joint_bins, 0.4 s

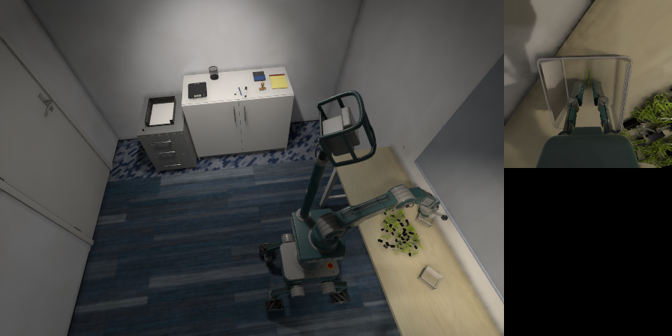R joints -10 61 69 -14 36 63, 699 87 758, 27 -10 -96, -67 -73 -11, 14. Base. Camera -401 -472 2236, 4 59 -81, 99 -10 -2

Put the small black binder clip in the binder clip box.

127 114 138 129 133 128 50 128 128 128
